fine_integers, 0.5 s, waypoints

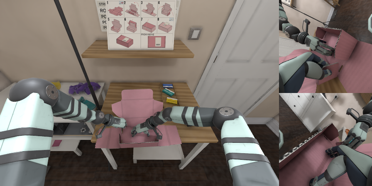R 464 -7 793, 1 2 -100, 0 100 2, 81, tips 12 -9 102, 18 90 104, 4 90 104, -11 90 103. L 497 115 836, 32 1 -95, -3 100 0, 0, tips 10 -33 105, 17 -45 105, 4 -44 105, -11 -43 102. Base. Head 0 42. Camera 135 0 1455, 74 0 -67, 0 -100 0
46384,-710,79251,67,31332,347,8060,1231,-919,10229,1805,8952,10399,379,9024,10435,-1067,9047,10253,49682,11502,83623,-370,28138,40,0,1036,-3315,10461,1688,-4456,10488,376,-4396,10495,-1118,-4307,10240,0,0,0,17,7317

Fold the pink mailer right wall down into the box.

46413,-957,78219,198,31410,155,7130,1198,-620,10273,1801,8968,10455,-38,8719,10688,-1071,9006,10238,48683,11475,82685,-332,27946,105,29,1668,-4718,9976,1673,-4022,10264,394,-4014,10320,-1045,-3974,10102,7,-1,-2,19,7314
